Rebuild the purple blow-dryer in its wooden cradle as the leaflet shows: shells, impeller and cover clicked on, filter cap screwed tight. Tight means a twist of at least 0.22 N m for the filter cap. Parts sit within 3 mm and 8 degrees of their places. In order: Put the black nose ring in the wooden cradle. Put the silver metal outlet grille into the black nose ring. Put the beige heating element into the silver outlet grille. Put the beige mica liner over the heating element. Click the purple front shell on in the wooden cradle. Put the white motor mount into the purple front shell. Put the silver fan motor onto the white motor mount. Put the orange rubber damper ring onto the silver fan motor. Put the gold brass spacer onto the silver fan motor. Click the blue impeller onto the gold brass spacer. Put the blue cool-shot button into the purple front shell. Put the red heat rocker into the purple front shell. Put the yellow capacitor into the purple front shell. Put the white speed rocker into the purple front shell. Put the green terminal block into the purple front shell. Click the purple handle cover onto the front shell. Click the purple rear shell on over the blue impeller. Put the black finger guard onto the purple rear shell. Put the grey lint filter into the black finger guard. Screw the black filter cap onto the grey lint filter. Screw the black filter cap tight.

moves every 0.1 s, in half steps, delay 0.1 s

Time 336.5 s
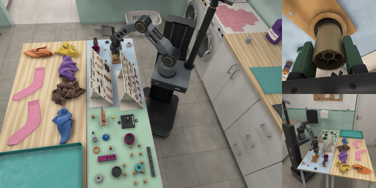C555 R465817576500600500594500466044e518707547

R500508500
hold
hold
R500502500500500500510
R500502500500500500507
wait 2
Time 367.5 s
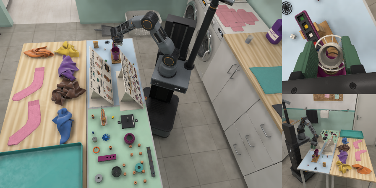C555 R469785587510582557598500482040e527693535

R472518449500502500500
R484532472
R495536489
R499524498
hold
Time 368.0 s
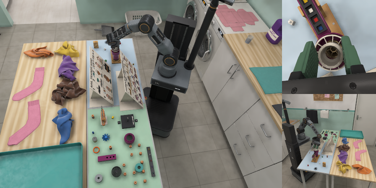C555 R465791580511582557598500481040e522697533

hold
hold
R500502500
R501506502
R501508502
R500510500
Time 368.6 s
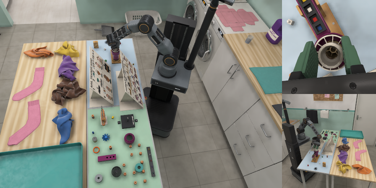C555 R465792580511582557598500481040e522697533

R500512500
R500512500
R500512500
R500510500
R500510500
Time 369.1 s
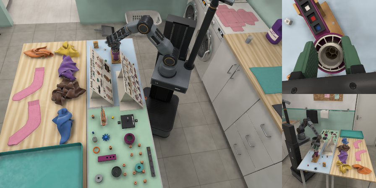C555 R465796580511582557598500481040e521699533

R500510500
R500512500
R500512500
R500512500
R500510500
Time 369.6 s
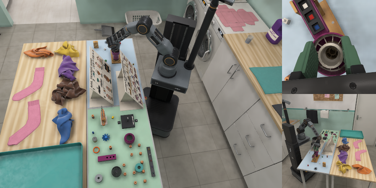C555 R465799580511582557598500481040e519700534

R500510500
R500510500
R500510500
R499510498
hold
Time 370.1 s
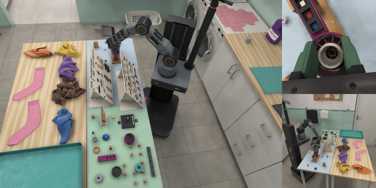C555 R465801580511582557598500481040e518702534

R500502500
hold
hold
R500502500500500500510
R500502500500500500506
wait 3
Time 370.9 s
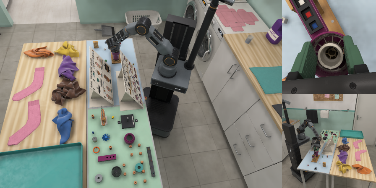C555 R465802580511582556598500481046e518702534

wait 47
R500478500
R501454497498500501500
R494442485
R485442467496498500500
R474444446494496501500
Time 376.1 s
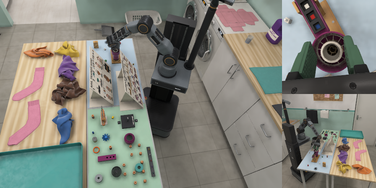C555 R464792578510582556598500481046e522697531

R465446428490496503500
R460446413487494502500
R455444404487494500500
R454444402487494500500
R453442400486494503500
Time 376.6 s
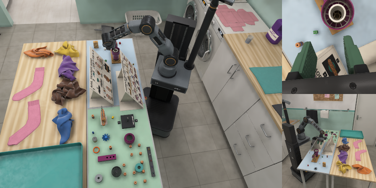C555 R454778556507588548599500486046e525693522

R454442402486494503500
R454440402487494502500
R458446409487494500500
R463454418489494501500
R472464440491496500500
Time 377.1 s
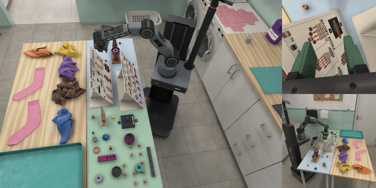C555 R442762531503593537600500492046e523695514

R482476460494498501500
R491488482
R497498495
hold
hold
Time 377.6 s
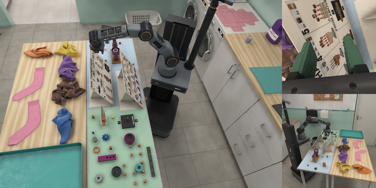C555 R439758523502594534600500493046e521696513

B501500500
B508500500
B521500500
B536500500
B548500500
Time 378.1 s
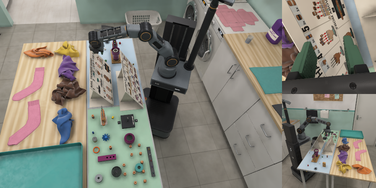C555 R438758520502594534600500493046e520696509

B556500499
B559500499
B557500499
B552500500
B541500500
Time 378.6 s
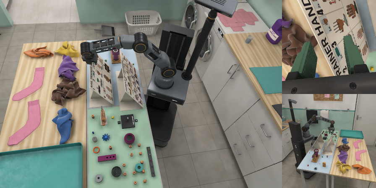C555 R429758490502594534600500493046e510696477

B527500500
B512500500
hold
hold
hold
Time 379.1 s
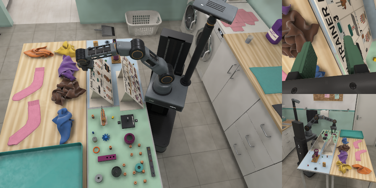C555 R426758481502594534600500493046e508696470

hold
R504502473497498499500
R508504442496496500500
R514504405491494500500
R519506383487494500500
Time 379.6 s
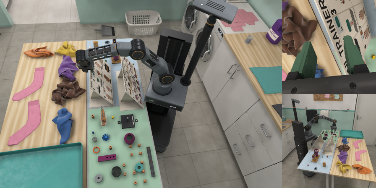C555 R427759472501595532600500495046e510695466

R520508368487492500500
R520510364487492500500
R519520371487492500500
R519536380487492500500
R517558392488494499500
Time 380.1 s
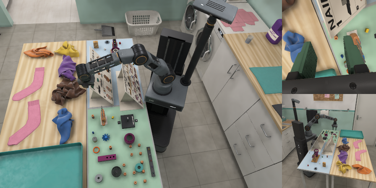C555 R433762438499598521600500502046e511697455

R514574401488494499500
R512586401488494499500
R513590399488494499500
R514594396488494499500
R515594398488494499500
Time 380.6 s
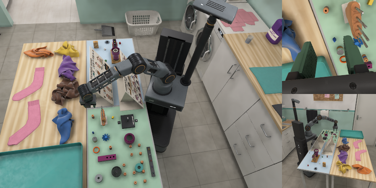C555 R437783411500599511600500508046e507707442

R513598403489494501500
R512600409489494501500
R512600418491494500500
R512596427491496500500
R507574444493496499500
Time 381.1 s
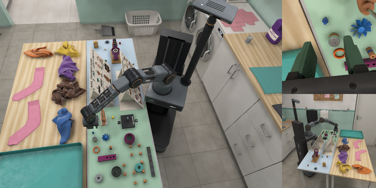C555 R441809387500600503599500513046e504726430

R504550464
R501524484
R500508496498500501500
hold
hold
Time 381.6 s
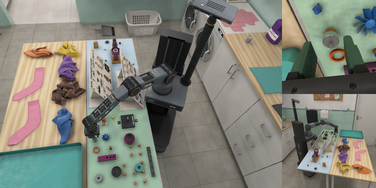C555 R442818380500600500599500514046e503733427

hold
hold
R498500501
hold
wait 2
R504506487
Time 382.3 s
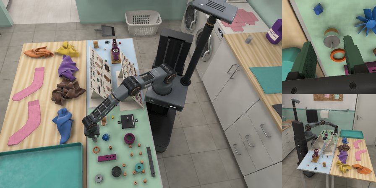C555 R442818380500600500599500514046e503733427

R509516478
R507530483
R501538493
R500540500
R502534499
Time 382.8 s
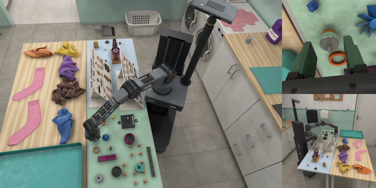C555 R443826377500600500599500514046e503740425

R502518499
R500506500
hold
R500500500500500500477
hold
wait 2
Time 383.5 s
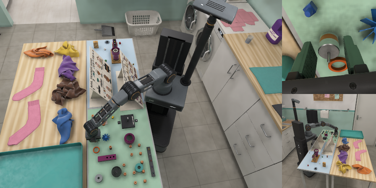C555 R443828377500600500599500514046e503742425

hold
hold
hold
hold
R500500500500500500492
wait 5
R499474503
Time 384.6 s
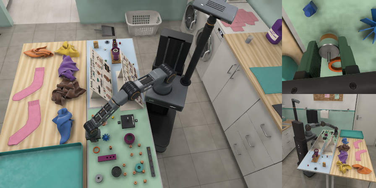C555 R443828377500600500599500514031e503742425

R496448506
R492426524
R488422547
R481412568
R478408583
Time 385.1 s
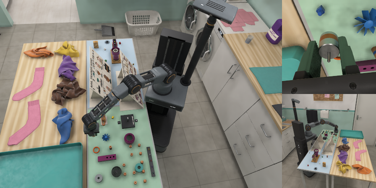C555 R440810386500600500599500514031e503725431

R474404590
R474406590
R474406590
R472406591
R472406595
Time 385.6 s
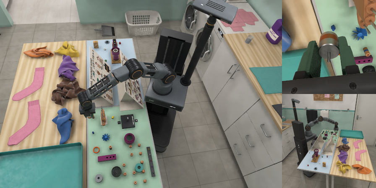C555 R433785410500600500599500514031e505708445

R472410595500498500500
R472412595
R472412595
R474418590
R477428582
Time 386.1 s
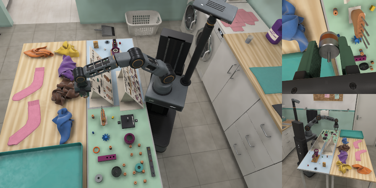C555 R426762434500600499599500515031e507700458

R482444561
R487462540
R494482519
R499496507
hold
